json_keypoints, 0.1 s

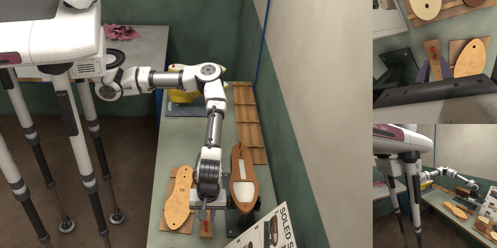R 512 -449 62, 0 0 -100, -98 18 0, 25. Base. Camera 345 -1068 1041, 12 73 -67, 99 -16 0
{"arm": {"points": [512.2, -449.5, 181.8, 534.8, -453.4, 61.8, 490.0, -445.4, 61.7]}, "base": [0.0, 0.0, 0.000]}

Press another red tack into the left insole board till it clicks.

{"arm": {"points": [512.2, -449.4, 165.7, 534.8, -453.4, 45.7, 490.0, -445.4, 45.6]}, "base": [-0.1, 0.0, 0.000]}
